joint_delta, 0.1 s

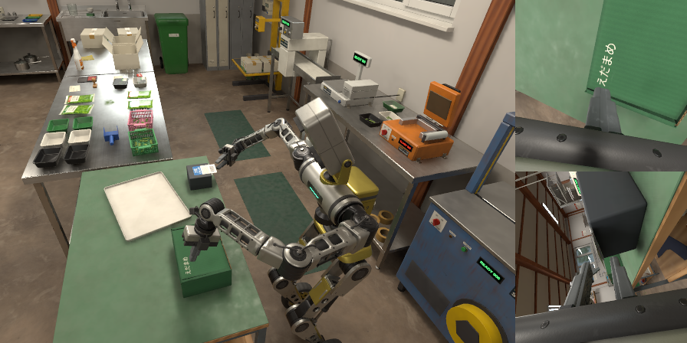R joints 74 97 -116 68 26 78 -34, 362 -541 926, 76 65 -7, -9 0 -100, 26. L joints 95 18 -80 70 -105 90 -39, 596 88 1007, 34 0 -94, -94 -1 -34, 0. Torso joints 360. Base. Camera 664 817 1880, -29 -76 -58, -94 33 5

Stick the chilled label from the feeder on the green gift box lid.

R502493512524497465498500
